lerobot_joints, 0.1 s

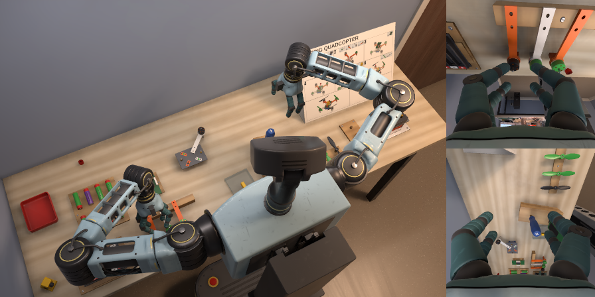R joints 103 69 -92 115 -81 97 47, 423 -280 270, 0 0 -100, -100 1 0, 85, tips 19 -51 131, 19 50 131, -19 51 131, -19 -50 131. L joints 67 75 -90 126 -90 89 -37, 271 270 94, -39 -1 -92, 2 -100 0, 32, tips 19 24 131, 19 -24 131, -19 -24 131, -19 24 131. Torso joints 732. Base. Camera -225 320 1477, 42 -24 -88, -44 -90 3
{"right_j1.pos": 102.9, "right_j2.pos": 68.5, "right_j3.pos": -91.8, "right_j4.pos": 114.7, "right_j5.pos": -81.3, "right_j6.pos": 97.2, "right_j7.pos": 47.1, "right_grip.pos": 76, "right_thumb_x.pos": 18.6, "right_thumb_y.pos": -51.1, "right_thumb_z.pos": 131.0, "right_index_x.pos": 18.6, "right_index_y.pos": 50.5, "right_index_z.pos": 131.2, "right_middle_x.pos": -18.6, "right_middle_y.pos": 50.6, "right_middle_z.pos": 131.4, "right_ring_x.pos": -18.6, "right_ring_y.pos": -50.4, "right_ring_z.pos": 131.2, "left_j1.pos": 67.0, "left_j2.pos": 74.7, "left_j3.pos": -90.3, "left_j4.pos": 126.5, "left_j5.pos": -90.1, "left_j6.pos": 89.2, "left_j7.pos": -37.1, "left_grip.pos": 29, "left_thumb_x.pos": 18.6, "left_thumb_y.pos": 23.8, "left_thumb_z.pos": 131.5, "left_index_x.pos": 18.6, "left_index_y.pos": -24.3, "left_index_z.pos": 131.0, "left_middle_x.pos": -18.6, "left_middle_y.pos": -24.4, "left_middle_z.pos": 131.3, "left_ring_x.pos": -18.6, "left_ring_y.pos": 24.4, "left_ring_z.pos": 130.9, "t1.pos": 732.0, "forward.pos": 0.0, "left.pos": 0.0, "turn_left.pos": 0.0}

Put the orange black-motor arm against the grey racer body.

{"right_j1.pos": 102.9, "right_j2.pos": 68.5, "right_j3.pos": -91.8, "right_j4.pos": 114.7, "right_j5.pos": -81.4, "right_j6.pos": 97.1, "right_j7.pos": 47.1, "right_grip.pos": 76, "right_thumb_x.pos": 18.6, "right_thumb_y.pos": -50.9, "right_thumb_z.pos": 131.1, "right_index_x.pos": 18.6, "right_index_y.pos": 51.3, "right_index_z.pos": 131.1, "right_middle_x.pos": -18.6, "right_middle_y.pos": 50.4, "right_middle_z.pos": 131.4, "right_ring_x.pos": -18.6, "right_ring_y.pos": -50.6, "right_ring_z.pos": 131.2, "left_j1.pos": 67.1, "left_j2.pos": 74.6, "left_j3.pos": -92.6, "left_j4.pos": 126.3, "left_j5.pos": -91.9, "left_j6.pos": 88.3, "left_j7.pos": -38.8, "left_grip.pos": 29, "left_thumb_x.pos": 18.6, "left_thumb_y.pos": 23.8, "left_thumb_z.pos": 131.5, "left_index_x.pos": 18.6, "left_index_y.pos": -24.3, "left_index_z.pos": 130.9, "left_middle_x.pos": -18.6, "left_middle_y.pos": -24.1, "left_middle_z.pos": 131.3, "left_ring_x.pos": -18.6, "left_ring_y.pos": 24.4, "left_ring_z.pos": 130.9, "t1.pos": 732.4, "forward.pos": -0.3, "left.pos": 0.1, "turn_left.pos": 0.0}
